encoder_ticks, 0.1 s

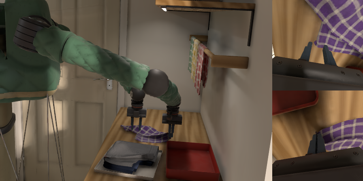R joints 72 18 -103 80 75 -69 -8, 800 35 853, 0 0 -100, -96 27 0, 2. L joints 62 41 -96 113 60 -76 -30, 610 114 871, 0 0 -100, 96 -27 0, 33. Torso joints 872. Base. Camera 251 -1641 1529, 19 95 -23, 98 -18 5
2872,2253,875,2953,2907,1262,1955,2,2758,2519,958,3329,2736,1179,1709,33,872,0,0,2048

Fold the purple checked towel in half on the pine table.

2872,2253,875,2953,2907,1262,1955,0,2745,2503,953,3315,2723,1185,1715,33,872,0,0,2048
